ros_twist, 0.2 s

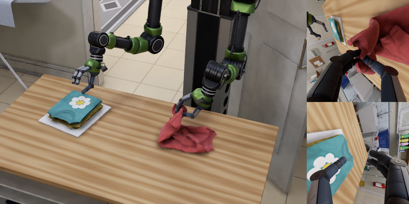R 592 -317 153, 91 2 -42, 41 -17 89, 54, tips 0 -36 145, 12 35 146, -12 35 147. L 513 149 151, 30 -73 -61, 10 67 -74, 0, tips 0 17 143, 12 0 145, -12 -1 145. Base. Camera 1894 840 1293, -70 -41 -58, -52 86 1

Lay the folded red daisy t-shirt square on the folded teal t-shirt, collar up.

right_twist: {linear: {x: 0.008, y: 0.049, z: -0.003}, angular: {x: 0.62, y: 0.05, z: -0.30}}
right_gripper: {position: 0.055}
right_thumb: {thumb_x: 0.000, thumb_y: 0.000, thumb_z: 0.000}
right_index: {index_x: 0.000, index_y: 0.000, index_z: 0.000}
right_middle: {middle_x: 0.000, middle_y: 0.000, middle_z: 0.000}
left_twist: {linear: {x: -0.036, y: 0.106, z: -0.028}, angular: {x: -0.01, y: 0.06, z: 0.03}}
left_gripper: {position: 0.000}
left_thumb: {thumb_x: 0.000, thumb_y: 0.000, thumb_z: 0.000}
left_index: {index_x: 0.000, index_y: 0.000, index_z: 0.000}
left_middle: {middle_x: 0.000, middle_y: 0.000, middle_z: 0.000}
cmd_vel: {linear: {x: 0.000, y: 0.000}, angular: {z: 0.00}}
